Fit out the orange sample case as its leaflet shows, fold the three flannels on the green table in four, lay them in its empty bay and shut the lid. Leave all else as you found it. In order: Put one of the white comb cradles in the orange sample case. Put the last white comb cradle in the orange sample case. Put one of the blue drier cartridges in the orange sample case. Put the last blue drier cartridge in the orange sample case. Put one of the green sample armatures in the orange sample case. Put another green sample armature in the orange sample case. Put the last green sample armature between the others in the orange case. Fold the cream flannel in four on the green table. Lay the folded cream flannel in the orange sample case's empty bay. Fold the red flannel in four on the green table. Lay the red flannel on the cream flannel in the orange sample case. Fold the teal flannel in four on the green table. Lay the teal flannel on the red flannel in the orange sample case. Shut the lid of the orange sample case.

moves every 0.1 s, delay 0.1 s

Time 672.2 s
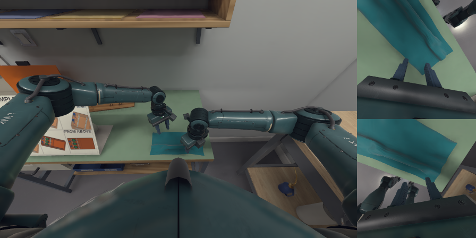C548 R516629320497600505582499557046e591563301 L481629345506599491418500442043e421545309 E500548

R487501499501516501500 L512501507498515499500
R487502498501516500500 L512502506499516499500
R487501498500516500500 L512501507499516499500
R486501499500516500500 L512502507499516499500
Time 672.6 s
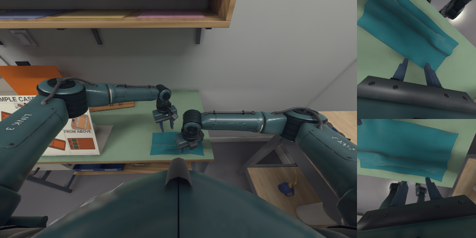C548 R511630319498600507593500537046e586565303 L486630348505599488407500463043e428548311 E500548

R484506502500516500500 L517507504498517500500
R481512504500517500500 L521512501499517500500
R479515505500518500500 L524515499499518500500e531510499
R480514505500517500500 L522514500499517500500e532509498
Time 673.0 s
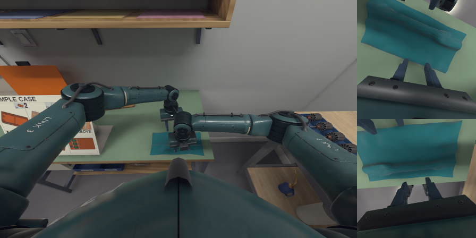C548 R503633320499600507599500513046e578569303 L494634349502599485401500486043e438552311 E500548

R487509503500511500500 L515509500499511500500
hold
hold
hold
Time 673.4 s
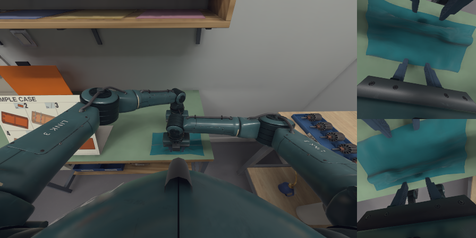C548 R499637321500600507600500500046e572573304 L499637349500599484400500500043e448555311 E500548

R500503501 L500502500
R500506501 L500505500
R500508501 L500507500
R501508501 L500508500501500500500
